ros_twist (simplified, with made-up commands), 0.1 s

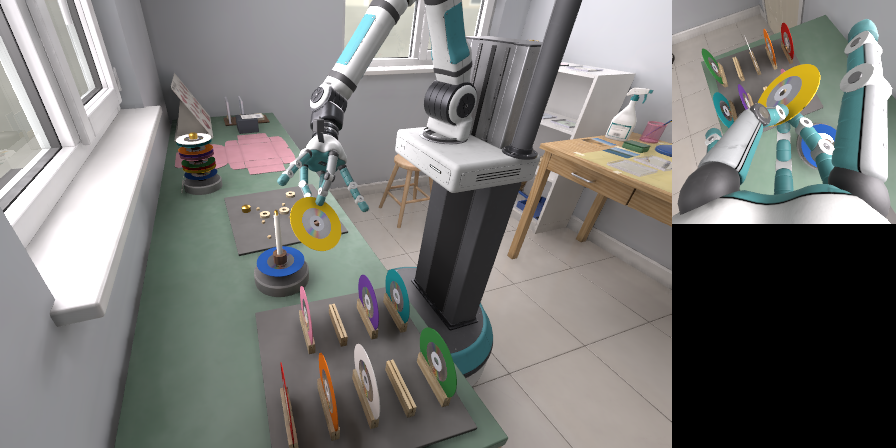R 540 257 259, 32 73 -60, 31 -68 -66, 0, tips 0 -5 146, 97 -31 142, 6 7 148, -6 8 148, -96 -32 142. Base. Camera 720 864 606, -29 -79 -54, -94 33 2

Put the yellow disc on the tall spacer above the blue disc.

twist: {linear: {x: 0.002, y: -0.133, z: -0.005}, angular: {x: 0.52, y: 0.43, z: -0.26}}
gripper: {position: 0.000}
thumb: {thumb_x: 0.000, thumb_y: 0.000, thumb_z: 0.000}
index: {index_x: 0.000, index_y: 0.000, index_z: 0.000}
middle: {middle_x: 0.000, middle_y: 0.000, middle_z: 0.000}
ring: {ring_x: 0.000, ring_y: 0.000, ring_z: 0.000}
little: {little_x: 0.000, little_y: 0.000, little_z: 0.000}
cmd_vel: {linear: {x: 0.000, y: 0.000}, angular: {z: 0.00}}
